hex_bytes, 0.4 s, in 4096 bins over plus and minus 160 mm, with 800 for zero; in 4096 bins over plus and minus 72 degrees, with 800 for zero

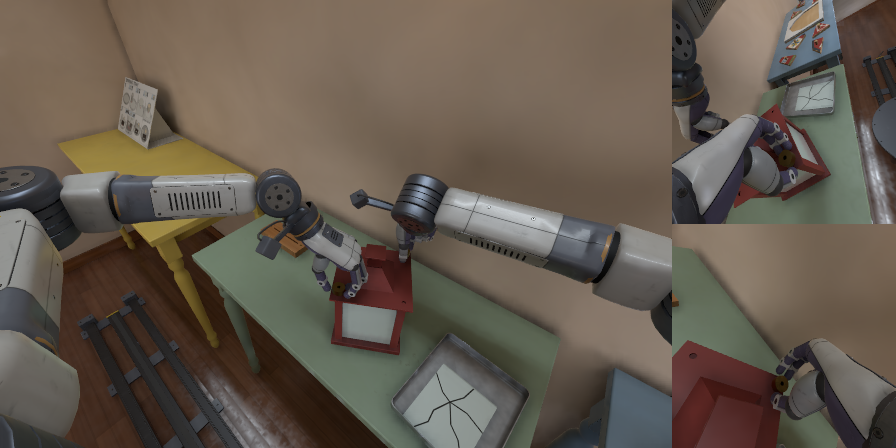R 152 443 463, 1 100 0, 36 0 93, 26, tips 14 25 124, 24 67 125, 5 66 125, -10 43 56, -22 42 51. L 4 444 360, -1 100 0, -98 -1 18, 25, tips 16 -26 124, 24 -67 124, 5 -66 125, -11 -43 56, -22 -42 51. Base. Camera 1413, 0 62 78, 100 0 0

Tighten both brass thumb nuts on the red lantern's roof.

8078028057F77F6474B4380E80C7FF80081880080D81E7FC8037E08438087DB83F8058048017FF804478B718008008008007DC80D80D7FB80D80783C85880481284A800800800
